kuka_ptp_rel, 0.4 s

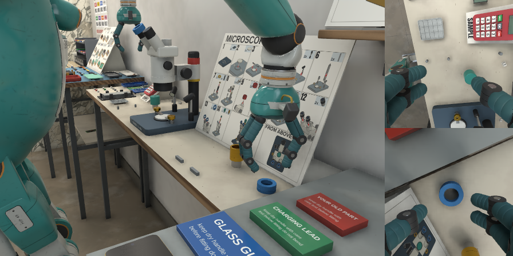R joints 75 82 -98 83 -77 58 33, 430 -496 60, -2 0 -100, -93 36 2, 50, tips 0 -34 146, 12 33 147, -12 33 147. L joints 87 79 -77 109 -81 84 38, 429 294 229, -1 0 -100, 98 -17 -1, 51, tips 0 35 146, 12 -34 146, -12 -33 146. Torso joints 486. Base. Camera 34 -898 305, 46 83 -31, 87 -49 0

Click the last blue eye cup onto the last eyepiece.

R: PTP_REL {A1 -0.64, A2 -0.28, A3 0.06, A4 -1.21, A5 0.70, A6 -0.56, A7 0.10}
R: GRIP(49.9)
L: PTP_REL {A1 0.03, A2 -0.03, A3 0.00, A4 0.01, A5 -0.01, A6 0.02, A7 0.05}
L: GRIP(52.1)
